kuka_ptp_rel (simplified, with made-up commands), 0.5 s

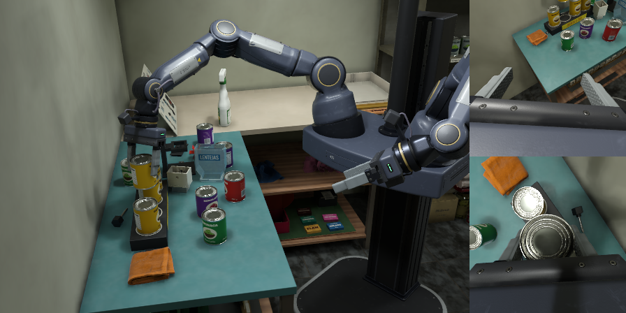R joints 41 55 43 63 131 -56 -22, 642 -390 188, 31 13 -94, 39 -92 0, 67. L joints 18 21 0 121 69 43 26, 457 151 283, 44 -74 -51, -90 -37 -24, 110. Torso joints 561. Base. Camera 1189 619 766, -60 -67 -44, -73 68 -4

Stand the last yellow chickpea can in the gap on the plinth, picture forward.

R: PTP_REL {A1 0.85, A2 4.42, A3 -1.71, A4 0.40, A5 -2.27, A6 4.73, A7 0.22}
R: GRIP(57.0)
